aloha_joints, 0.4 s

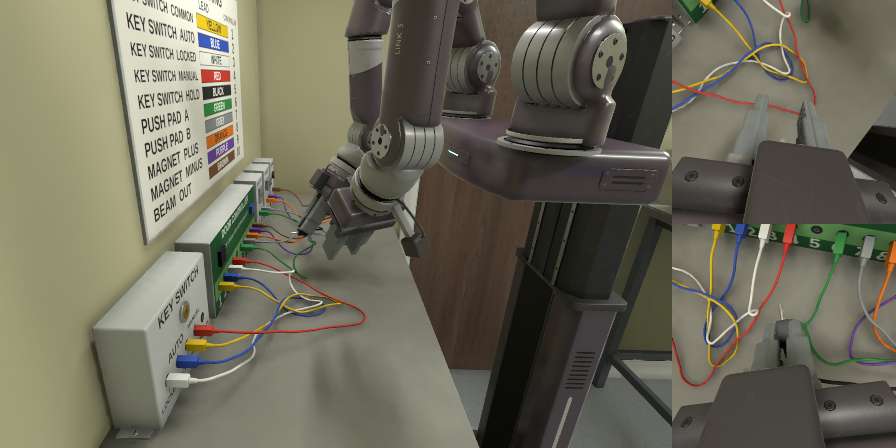R joints -26 31 49 106 2 -41 1, 406 -27 121, 53 23 -82, 39 -92 -1, 11. L joints 26 12 58 107 -90 -35 6, 340 180 171, 28 -51 -82, -87 -50 2, 31. Torso joints 884. Base. Camera 364 727 419, -2 -93 -36, -100 1 4
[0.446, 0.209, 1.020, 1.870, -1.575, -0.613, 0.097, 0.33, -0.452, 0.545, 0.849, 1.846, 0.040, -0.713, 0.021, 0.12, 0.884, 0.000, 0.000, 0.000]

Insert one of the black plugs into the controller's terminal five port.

[0.446, 0.210, 1.020, 1.870, -1.575, -0.614, 0.098, 0.33, -0.511, 0.667, 0.669, 1.687, 0.600, -0.520, -0.116, 0.00, 0.884, 0.000, 0.000, 0.000]
